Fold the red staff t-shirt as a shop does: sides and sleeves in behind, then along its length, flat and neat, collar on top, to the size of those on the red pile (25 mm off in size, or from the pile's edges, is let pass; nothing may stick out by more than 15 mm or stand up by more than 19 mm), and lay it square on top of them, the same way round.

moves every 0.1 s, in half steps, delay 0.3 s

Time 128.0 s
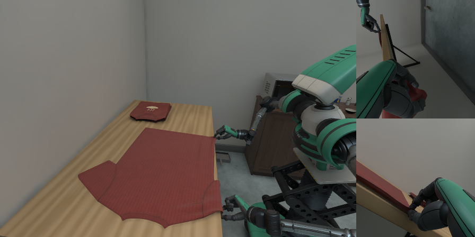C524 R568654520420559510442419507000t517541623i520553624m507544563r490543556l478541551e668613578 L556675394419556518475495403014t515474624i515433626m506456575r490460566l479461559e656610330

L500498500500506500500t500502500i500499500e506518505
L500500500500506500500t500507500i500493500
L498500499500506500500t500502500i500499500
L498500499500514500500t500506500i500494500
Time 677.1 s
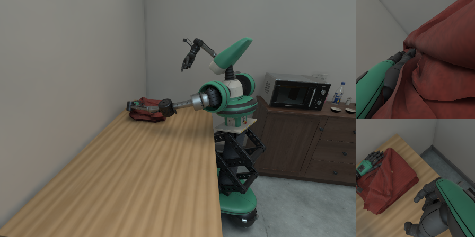C524 R513566628474573436466554576027t515518624i515576625m506543574r490540566l479539559e601559673 L420661626499588547501547412029t556396574i527356597m504347602r482355597l460377585e486613540

L500468494
L502474489
L501480477
L502482464500502500500
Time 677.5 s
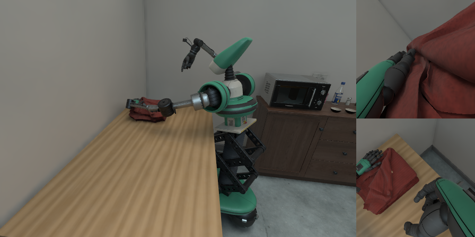C524 R513566628474573436466554576027t515518624i515576625m506543574r490540566l479539559e601559673 L420656625500588547500547412029t555396574i527357597m504347602r482355597l460377585e486612538

L501482453
L504484447
L503488444501502498500
L503494444
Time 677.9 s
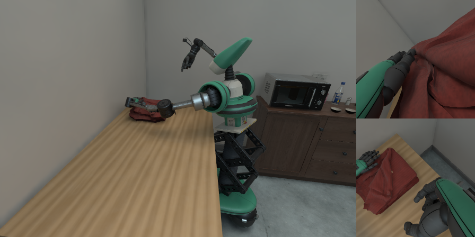C524 R513566628474573436466555576027t515518624i515576625m506543574r490540566l479539559e601559673 L420652620500588547499547412029t555396574i527357597m504347602r482355597l460377585e485611532

L502498449
L502500452
L503500454
L503500457e502490467
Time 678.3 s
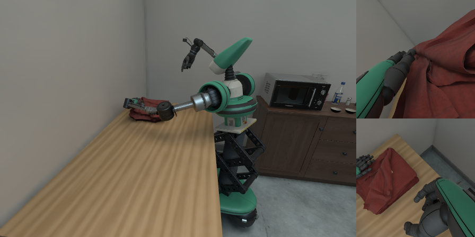C524 R513566628474573436466554576027t515518624i515576625m506543574r490540566l479539559e601559673 L420650609500588547499547412029t555396574i527357597m504347602r482355597l460377585e485611521

L502502462
L500504463
L502506467
L502504470
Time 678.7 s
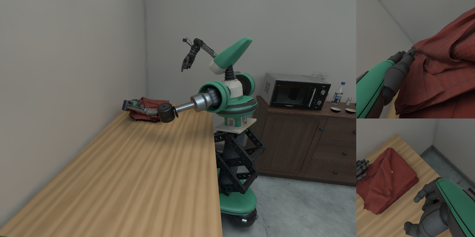C524 R513566628474573436466554576027t515518624i515576625m506543574r490540566l479539559e601559673 L421650600500588547499547412029t555396574i527357597m504347602r482355597l460377585e487610513

L501504480
hold
L500500497
hold
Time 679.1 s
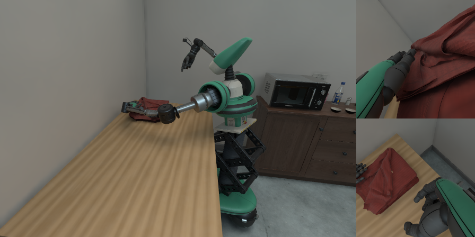C524 R513566628474573436466554576027t515518624i515576625m506543574r490540566l479539559e601559673 L421651594501588547499547412029t555396574i527357597m504347602r482355597l460377585e488610508

hold
L502500501
L503504505
L505506510
L504506511
L502504510
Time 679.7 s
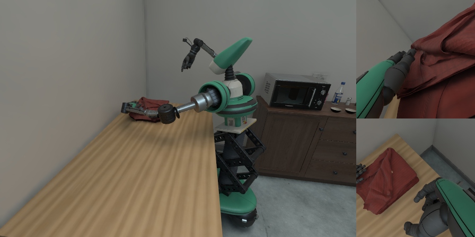C524 R513566628474573436466554576027t515518624i515576625m506543574r490540566l479539559e601559673 L421651593501588547499547412029t555396574i527357597m504347602r482355597l460377585e488610508

L502506510
L505506510
L505508507
L502508504
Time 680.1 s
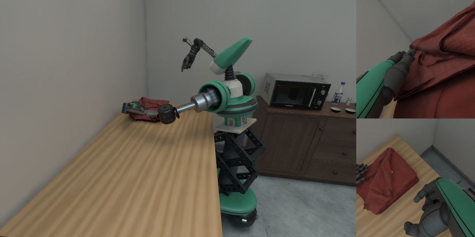C524 R513566628474573436466554576027t515518624i515576625m506543574r490540566l479539559e601559673 L422652595501588547499547412029t555396574i527357597m504347602r482355597l460377585e488610508

L499510502
L500510500
L501510498
L500510500
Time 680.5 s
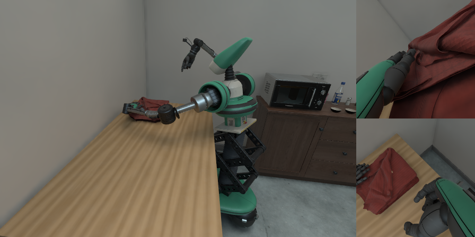C524 R513566628474573436466554576027t515518624i515576625m506543574r490540566l479539559e601559673 L422654596501588547499547412029t555396574i527357597m504347602r482355597l460377585e488611509

L500512500
L500512500
L500510500
L500508500
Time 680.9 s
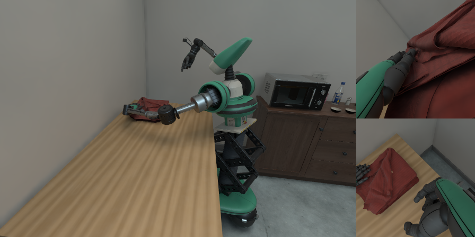C524 R513566628474573436466554576027t515518624i515576625m506543574r490540566l479539559e601559673 L422656596501588547499547412029t555396574i527357597m504347602r482355597l460377585e488612510

L502508501
L502508501
L500506500
L500506497
